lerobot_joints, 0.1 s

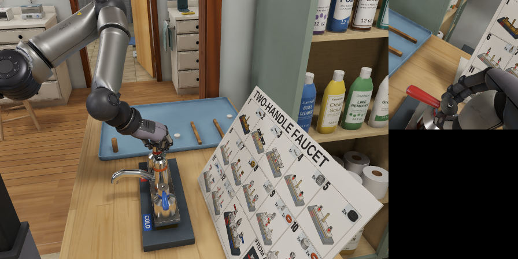R joints 137 51 -113 137 118 -84 -97, -27 -481 993, 37 -6 -93, -16 -99 0, 17, tips 13 23 104, 20 53 105, 5 54 106, -8 36 47. Torso joints 806. Base. Camera -715 -450 1438, 85 -16 -50, -19 -98 -1
{"j1.pos": 136.6, "j2.pos": 51.5, "j3.pos": -112.7, "j4.pos": 136.6, "j5.pos": 118.1, "j6.pos": -84.4, "j7.pos": -97.0, "grip.pos": 22, "thumb_x.pos": 12.9, "thumb_y.pos": 23.4, "thumb_z.pos": 104.1, "index_x.pos": 20.1, "index_y.pos": 52.8, "index_z.pos": 105.2, "middle_x.pos": 5.1, "middle_y.pos": 54.1, "middle_z.pos": 106.0, "ring_x.pos": -8.2, "ring_y.pos": 35.8, "ring_z.pos": 47.1, "t1.pos": 805.6, "forward.pos": 0.0, "left.pos": 0.0, "turn_left.pos": 0.0}

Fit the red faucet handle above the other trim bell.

{"j1.pos": 136.5, "j2.pos": 51.2, "j3.pos": -112.6, "j4.pos": 136.8, "j5.pos": 118.2, "j6.pos": -84.2, "j7.pos": -96.8, "grip.pos": 26, "thumb_x.pos": 12.9, "thumb_y.pos": 20.9, "thumb_z.pos": 104.1, "index_x.pos": 20.1, "index_y.pos": 55.3, "index_z.pos": 105.3, "middle_x.pos": 5.2, "middle_y.pos": 56.6, "middle_z.pos": 105.0, "ring_x.pos": -8.2, "ring_y.pos": 35.1, "ring_z.pos": 47.6, "t1.pos": 805.6, "forward.pos": -0.1, "left.pos": -0.1, "turn_left.pos": 0.0}
